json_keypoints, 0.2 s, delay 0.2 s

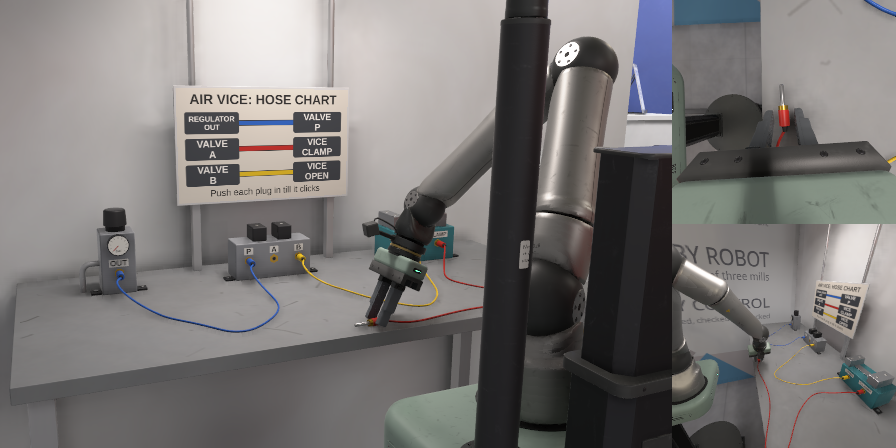R 374 84 18, -3 43 -90, 100 7 0, 28. Base. Camera -667 639 438, 89 -40 -20, -41 -91 2
{"arm": {"points": [377.7, 32.1, 125.8, 350.3, 82.1, 17.6, 397.8, 85.3, 17.5]}, "base": [0.0, 0.0, 0.000]}

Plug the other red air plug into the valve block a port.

{"arm": {"points": [377.7, 32.5, 125.5, 364.2, 83.4, 17.2, 384.1, 84.7, 17.2]}}
